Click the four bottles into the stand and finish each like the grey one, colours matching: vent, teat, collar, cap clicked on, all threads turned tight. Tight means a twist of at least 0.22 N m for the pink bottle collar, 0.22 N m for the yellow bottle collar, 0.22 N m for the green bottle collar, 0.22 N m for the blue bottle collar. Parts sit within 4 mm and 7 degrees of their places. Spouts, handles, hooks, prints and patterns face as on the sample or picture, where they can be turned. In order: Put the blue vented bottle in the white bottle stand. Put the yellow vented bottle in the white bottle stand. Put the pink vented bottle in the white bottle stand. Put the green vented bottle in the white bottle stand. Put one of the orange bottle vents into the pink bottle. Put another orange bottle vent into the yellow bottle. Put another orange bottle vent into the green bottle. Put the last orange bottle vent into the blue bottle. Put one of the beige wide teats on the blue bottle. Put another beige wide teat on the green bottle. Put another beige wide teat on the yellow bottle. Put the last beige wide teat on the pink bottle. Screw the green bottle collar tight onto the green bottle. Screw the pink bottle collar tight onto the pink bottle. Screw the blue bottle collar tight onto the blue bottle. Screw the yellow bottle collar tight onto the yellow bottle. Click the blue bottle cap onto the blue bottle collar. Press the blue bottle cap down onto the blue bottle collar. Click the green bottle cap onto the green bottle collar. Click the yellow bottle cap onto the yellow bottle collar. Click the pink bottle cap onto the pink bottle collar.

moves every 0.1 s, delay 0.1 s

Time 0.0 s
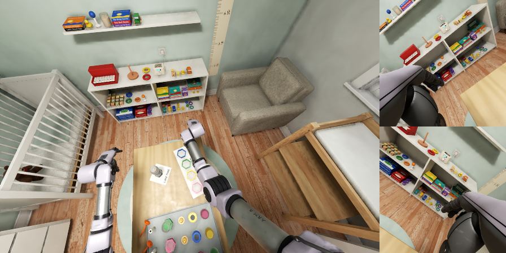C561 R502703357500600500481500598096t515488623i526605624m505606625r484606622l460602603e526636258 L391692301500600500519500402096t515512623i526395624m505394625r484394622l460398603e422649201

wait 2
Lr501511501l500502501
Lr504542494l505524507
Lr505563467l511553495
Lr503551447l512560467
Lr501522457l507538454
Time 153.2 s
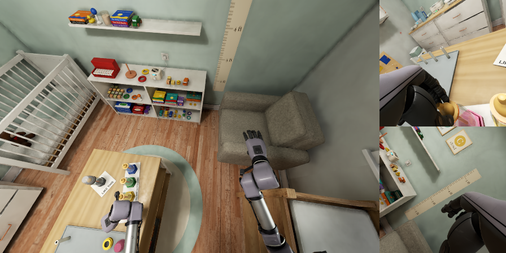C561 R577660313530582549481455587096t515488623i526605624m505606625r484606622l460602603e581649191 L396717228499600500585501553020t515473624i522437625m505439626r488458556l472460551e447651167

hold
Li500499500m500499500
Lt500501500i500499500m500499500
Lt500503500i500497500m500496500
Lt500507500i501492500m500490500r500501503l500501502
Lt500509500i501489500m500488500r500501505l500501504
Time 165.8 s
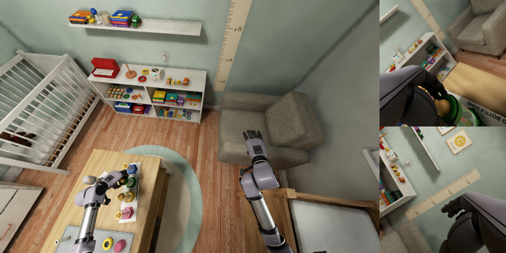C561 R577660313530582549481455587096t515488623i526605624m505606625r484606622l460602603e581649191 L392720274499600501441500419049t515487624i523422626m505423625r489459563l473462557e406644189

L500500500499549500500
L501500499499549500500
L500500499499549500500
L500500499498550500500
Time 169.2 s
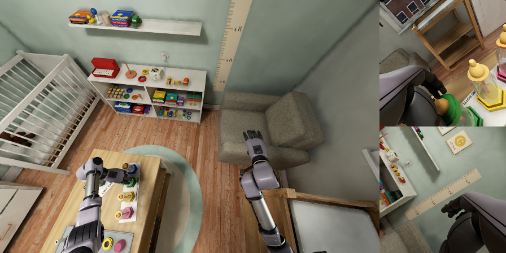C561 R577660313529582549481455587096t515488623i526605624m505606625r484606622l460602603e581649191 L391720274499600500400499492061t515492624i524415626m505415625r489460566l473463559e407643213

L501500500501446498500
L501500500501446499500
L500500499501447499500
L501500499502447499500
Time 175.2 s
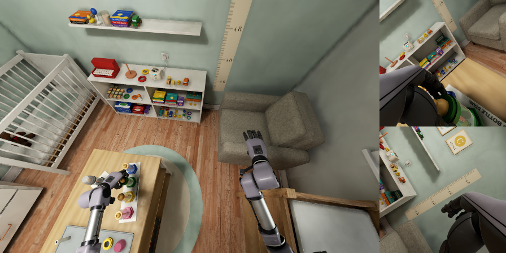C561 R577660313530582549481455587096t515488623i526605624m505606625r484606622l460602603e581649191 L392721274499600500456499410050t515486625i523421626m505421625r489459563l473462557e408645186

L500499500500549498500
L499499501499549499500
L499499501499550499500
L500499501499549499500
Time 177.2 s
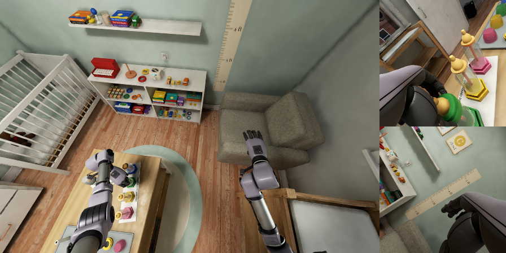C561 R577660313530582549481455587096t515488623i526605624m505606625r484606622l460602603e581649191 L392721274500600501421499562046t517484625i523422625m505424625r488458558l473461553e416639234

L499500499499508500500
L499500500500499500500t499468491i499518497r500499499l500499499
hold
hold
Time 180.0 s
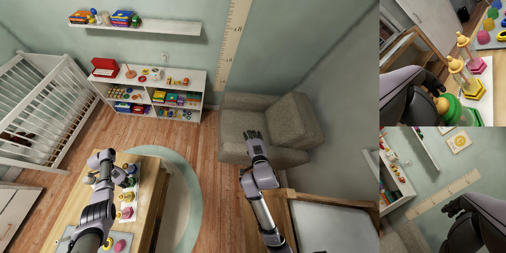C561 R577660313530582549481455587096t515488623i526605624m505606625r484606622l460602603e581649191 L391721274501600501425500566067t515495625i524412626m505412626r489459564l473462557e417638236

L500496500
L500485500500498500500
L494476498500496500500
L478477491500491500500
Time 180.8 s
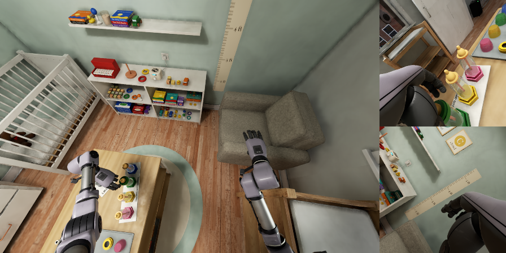C561 R577660313530582549481455587096t515488623i526605624m505606625r484606622l460602603e581649191 L376711267500600501413500550067t515494625i524412626m505412626r489460566l473462559e402636224

L465501462500485500500
L475502456500486500500
L486503451500486500500
L498504449500485500500
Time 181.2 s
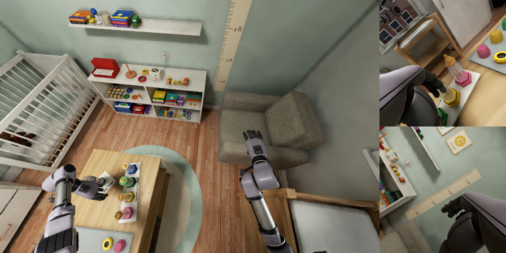C561 R577660313529582549481455587096t515488623i526605624m505606625r484606622l460602603e581649191 L363711251500600501405500530067t515494625i524412626m505412626r489460566l473462559e392633206

L510504450500485500500
L521504452501486500500
L527504455501486500500
L531503458501486499500
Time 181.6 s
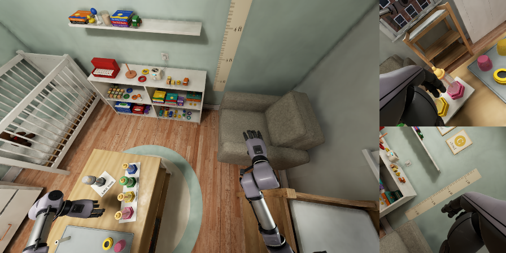C561 R577660313529582549481455587096t515488623i526605624m505606625r484606622l460602603e581649191 L366713232499600500401499511067t515494625i524412626m505412626r489460566l473462559e386627182

L533503462501486499500
L528502468500488499500
L519501477500492499500
L509500489
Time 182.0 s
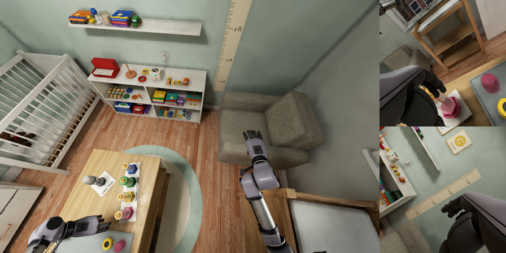C561 R577660313530582549481455587096t515488623i526605624m505606625r484606622l460602603e581649191 L379714216499600500400499492067t515494625i524412626m505412626r489460566l473462559e381612163

hold
hold
hold
B498500502
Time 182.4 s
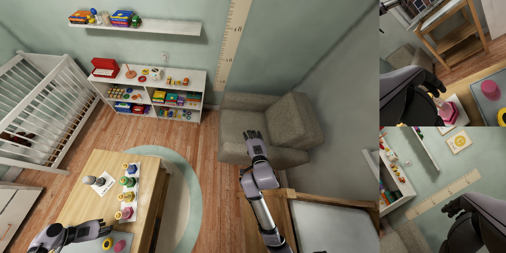C561 R577660313530582549481455587096t515488623i526605624m505606625r484606622l460602603e581649191 L381714213500600501401500489067t515494625i524412626m505412626r489460566l473462559e379608161

L500500500500499500500 B488499511
B473497524
B458495537
B450494544
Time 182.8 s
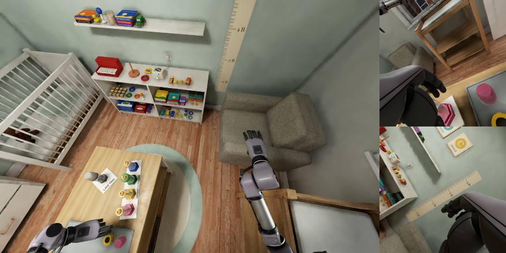C561 R575662308528582549479455587096t515488623i526605624m505606625r484606622l460602603e583650184 L382715202500600500401500486067t515494625i524412626m505412626r489460566l473462559e382610146

B449494545
B458495537
B472496525
B489498511
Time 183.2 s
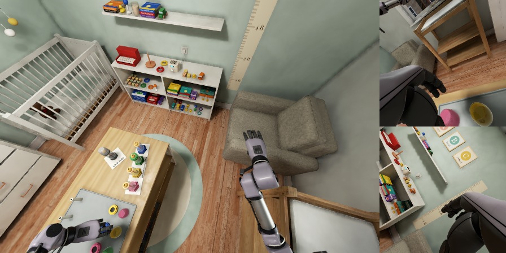C561 R583661312529582549479455587096t515488623i526605624m505606625r484606622l460602603e590649191 L390714207500600500401500486067t515494625i524412626m505412626r489460566l473462559e389609156

hold
hold
hold
hold
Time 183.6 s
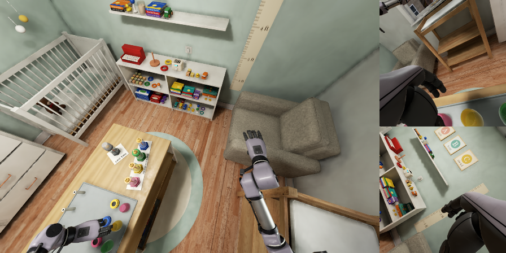C561 R575661314530582549482455587096t515488623i526605624m505606625r484606622l460602603e578650192 L379714214500600501401500488067t515494625i524412626m505412626r489460566l473462559e377609163

hold
L494505496497497501500
L489509492494492503500
L490509493488485506500
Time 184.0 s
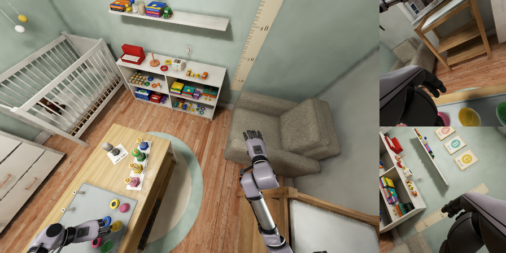C561 R580658313530582549482455587096t515488623i526605624m505606625r484606622l460602603e584646191 L382713211498600496401497483067t515494625i524412626m505412626r489460566l473462559e383608161

L492507496483479509500
L493507497481475510500
L492507496482474510500
L492506496484473511500
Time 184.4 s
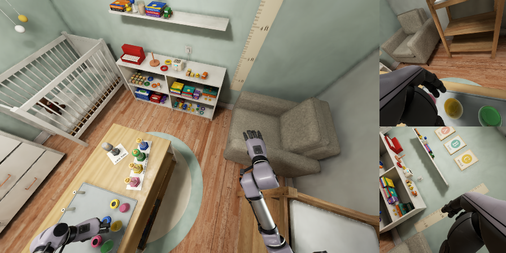C561 R575661314530582549482455587096t515488623i526605624m505606625r484606622l460602603e578650192 L373719209491594468414477454067t515494625i524412626m505412626r489460566l473462559e381615162

L492506497485472512500
L492507496485471512500
L491507496486471512500
L491507495488471512500
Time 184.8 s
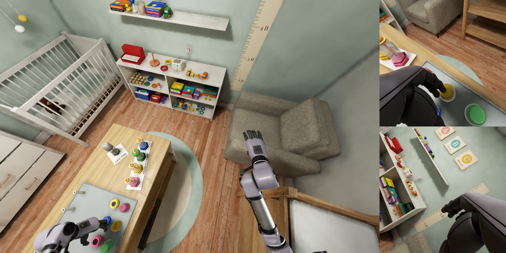C561 R575661314530582549482455587096t515488623i526605624m505606625r484606622l460602603e578650192 L369721207493585448440454434067t515494625i524412626m505412626r489460566l473462559e384619161

L491507494489471513500
L491507494490471513500
L491507494491470513500
L490507494493470514500
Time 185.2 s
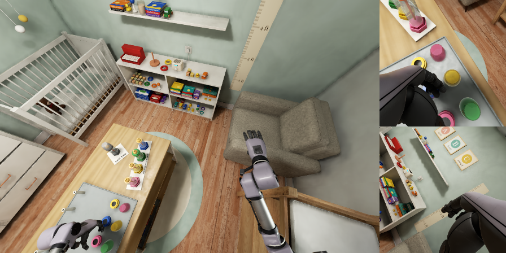C561 R575661314530582549482455587096t515488623i526605624m505606625r484606622l460602603e578650192 L366724204504575434482435426067t515494625i524412626m505412626r489460566l473462559e388624161

L490507494494470515500
L491507493496471515500
L491507493497470515500
L491508492498470516500
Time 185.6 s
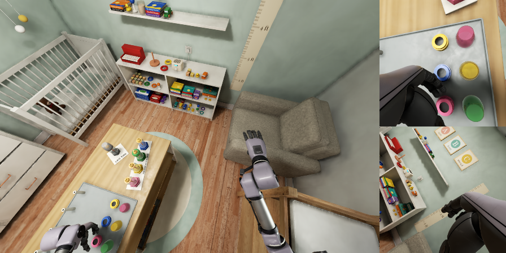C561 R575661314530582549482455587096t515488623i526605624m505606625r484606622l460602603e578650192 L362727201520572434534432435067t515494625i524412626m505412626r489460566l473462559e392627160

L491508493499470516500
L492508493501471516500
L492508492502471517500
L493508492503472517500
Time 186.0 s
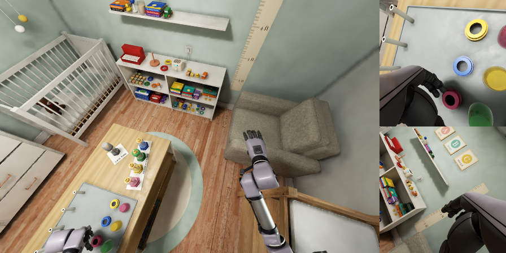C561 R575661314530582549482455587096t515488623i526605624m505606625r484606622l460602603e578650192 L359730199528578444569443455067t515494625i524412626m505412626r489460566l473462559e396629159

L493509492505472518500
L494510493507472518500
L496511492508472518500
L496511494510473518500
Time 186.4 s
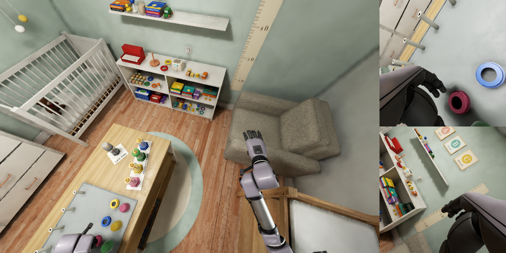C561 R575661314530582549482455587096t515488623i526605624m505606625r484606622l460602603e578650192 L356735196527589462593466487067t515494625i524412626m505412626r489460566l473462559e401632156

L497512494511474518500
L499513494513475518500
L500513496514476517500
L501511497513480514500
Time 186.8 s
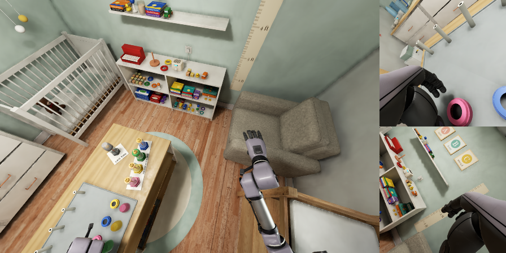C561 R575661314530582549482455587096t515488623i526605624m505606625r484606622l460602603e578650192 L354740194512598486598491520067t515494625i524412626m505412626r489460566l473462559e409637155

L501509498510485511500
L501505498506491507500
L500502500
hold
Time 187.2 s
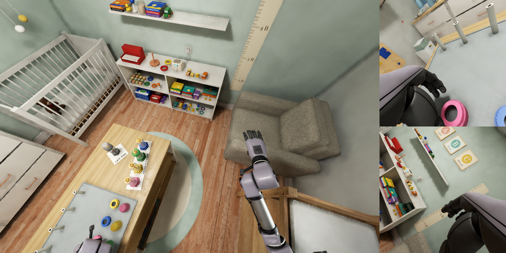C561 R575661314530582549482455587096t515488623i526605624m505606625r484606622l460602603e578650192 L354743194500600500593500537067t515494625i524412626m505412626r489460566l473462559e415640156

hold
hold
hold
L502507500t500498500i500502500m500504500
L503514500500501499500t500496500i500503500m500505500
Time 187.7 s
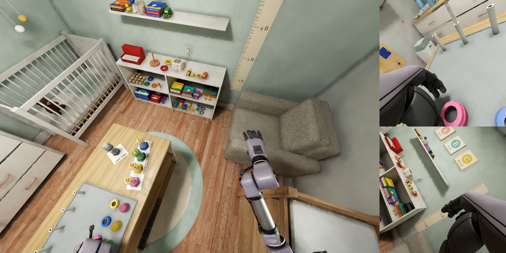C561 R575661314530582549482455587096t515488623i526605624m505606625r484606622l460602603e578650192 L354744194500600500593500537066t515494625i524413626m505413626r489460566l473462559e416641157

L503516500i500503500m500505500
L500513500t500497500i500504500m500505500
L500508500t500497500i500504500m500506500
L500504500t500497500i500504500m500506500
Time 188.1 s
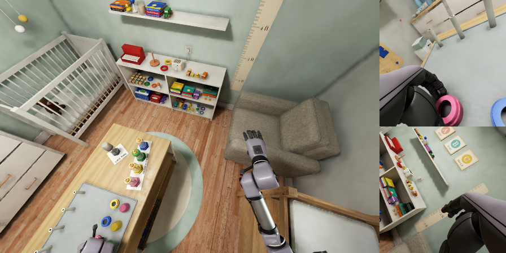C561 R575661314530582549482455587096t515488623i526605624m505606625r484606622l460602603e578650192 L355750194501600500593499536056t515490625i524417626m505420626r489460566l473462559e417644162

Lt500496500i500504500m500506500
Lt500496500i500505500m500506500
Lt500501500i500505500m500501500
Li499506500m500500499
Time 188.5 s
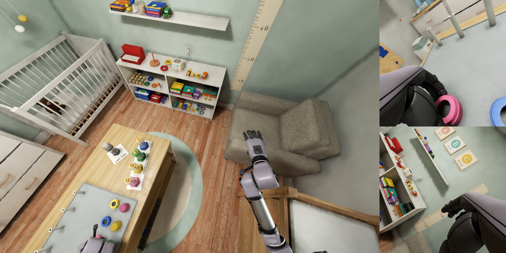C561 R575661314530582549482455587096t515488623i526605624m505606625r484606622l460602603e578650192 L355750194501600500593499536050t515489625i523423626m505424626r489460566l473462559e417644162

Li499506500
Lt500495500i500502500m500504499
Lt501487499i500503499m500507499r500500498l500500498
Lt501480498i500506498m500509498r500500497
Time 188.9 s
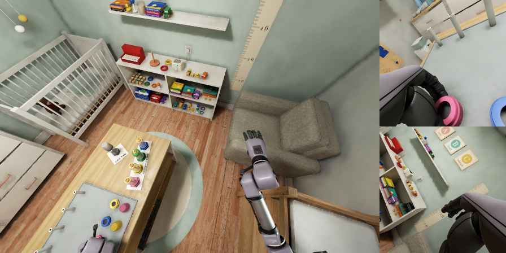C561 R575661314530582549482455587096t515488623i526605624m505606625r484606622l460602603e578650192 L355750194501600500593499536049t515489625i523425626m505425625r489460565l473462559e417644162

Li499508498m500509497l500500497
Lt501481497i499509498m500511497r500500497
Lr500500497l500500498
Ll500500498
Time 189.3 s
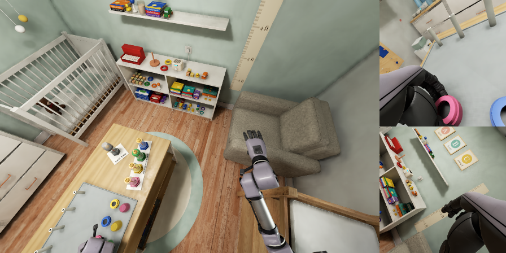C561 R575661314530582549482455587096t515488623i526605624m505606625r484606622l460602603e578650192 L355750194501600500593499536047t515488624i523426625m505426625r489460561l473462556e417644162

Lr500500497l500500498
hold
Lr500499497l500499498
L501500500
hold
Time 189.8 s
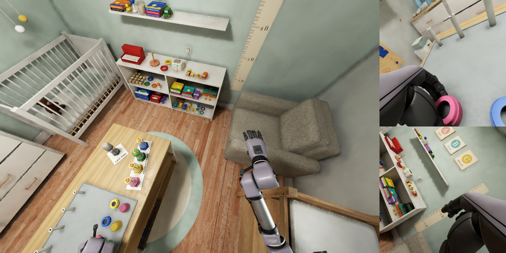C561 R575661314530582549482455587096t515488623i526605624m505606625r484606622l460602603e578650192 L355750194501600500593499536047t515488624i523426625m505426625r488459558l473462553e418644162

Lr500499499l500499498
hold
hold
L502487504500499500500
L505474510500498500500
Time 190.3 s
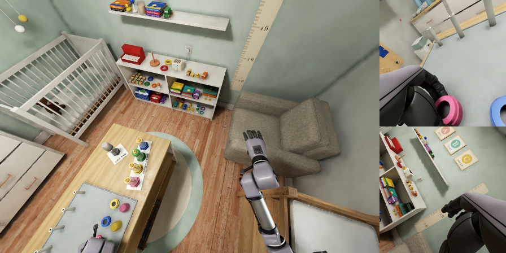C561 R575661314530582549482455587096t515488623i526605624m505606625r484606622l460602603e578650192 L355750194501600500593499537047t515488624i523426625m505426625r488458556l472461551e418644162

L509466521500497500500
L515465532500496500500
L519465540500495500500
L520469541500494500500
